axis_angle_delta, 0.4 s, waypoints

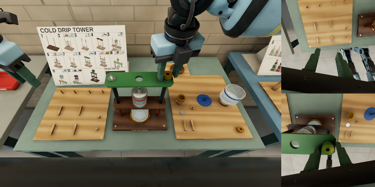R 442 -82 294, 1 1 -100, 27 -96 -1, 38. L 416 321 294, 1 0 -100, -33 -94 0, 39. Base. Head 0 55. Camera 177 0 572, 57 0 -82, 0 -100 0

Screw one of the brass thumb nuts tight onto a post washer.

right position: 0.0 0.0 0.1; rotation: -0.01 -0.01 1.00 46.9
left position: 0.0 0.0 0.1; rotation: -0.36 -0.91 0.22 0.1
base: 0.0 0.0 0.0
